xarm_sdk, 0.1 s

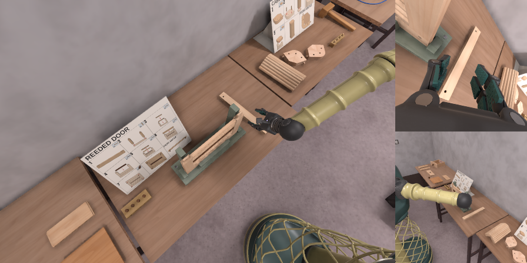R 602 -505 131, 51 -41 -76, -11 -91 41, 58. Base. Camera 660 -18 952, 19 -34 -92, -90 -44 -3
arm.set_servo_cartesian([602.0, -504.6, 130.6, 151.7, -30.0, 8.4])
arm.set_gripper_position(439)
base.move(0.0, 0.0, 0.0)

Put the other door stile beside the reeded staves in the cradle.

arm.set_servo_cartesian([624.3, -538.0, 102.2, 160.2, -33.9, -1.6])
